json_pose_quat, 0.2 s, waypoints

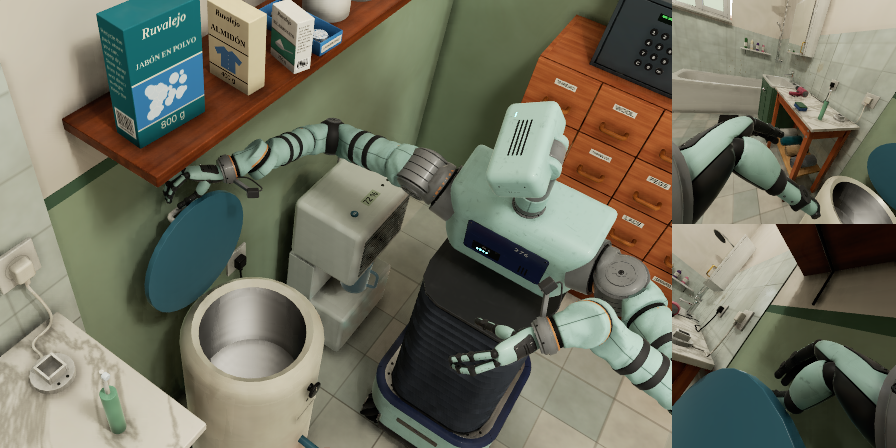R 497 -637 951, 69 -24 -68, 50 -52 69, 17, tips 12 25 104, 18 55 105, 3 54 105. L 485 43 1045, -1 -84 -55, -100 -1 3, 81, tips 13 10 103, 18 -89 104, 3 -89 105. Camera 1175 107 1984, -60 -31 -73, -56 82 11
{"right": {"position": [0.497, -0.637, 0.951], "rotation": [0.281, 0.825, 0.399, 0.283], "gripper": 0.017, "thumb": [0.012, 0.025, 0.104], "index": [0.018, 0.055, 0.105], "middle": [0.003, 0.054, 0.105]}, "left": {"position": [0.485, 0.043, 1.045], "rotation": [0.345, 0.630, -0.614, 0.328], "gripper": 0.081, "thumb": [0.013, 0.010, 0.103], "index": [0.018, -0.089, 0.104], "middle": [0.003, -0.089, 0.105]}}

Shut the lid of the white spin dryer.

{"right": {"position": [0.505, -0.559, 0.941], "rotation": [0.260, 0.840, 0.361, 0.310], "gripper": 0.031, "thumb": [0.013, 0.016, 0.104], "index": [0.018, 0.060, 0.105], "middle": [0.003, 0.060, 0.105]}, "left": {"position": [0.485, 0.043, 1.046], "rotation": [0.344, 0.628, -0.615, 0.329]}}
